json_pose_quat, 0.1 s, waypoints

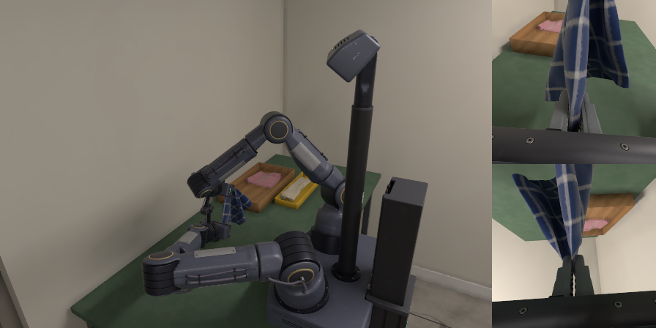R 466 -91 295, 9 -85 -52, 99 10 0, 3. L 461 -57 160, 9 -93 -36, -99 -10 0, 11. Base. Camera -215 876 922, 48 -78 -40, -86 -51 -4
{"right": {"position": [0.466, -0.091, 0.295], "rotation": [0.366, 0.584, 0.646, -0.329], "gripper": 0.003}, "left": {"position": [0.461, -0.057, 0.160], "rotation": [0.381, 0.611, -0.552, 0.420], "gripper": 0.011}, "base": [0.000, 0.000, 0.000]}

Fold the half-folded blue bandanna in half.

{"right": {"gripper": 0.000}, "left": {"position": [0.462, -0.056, 0.160], "rotation": [0.379, 0.611, -0.553, 0.421], "gripper": 0.006}}
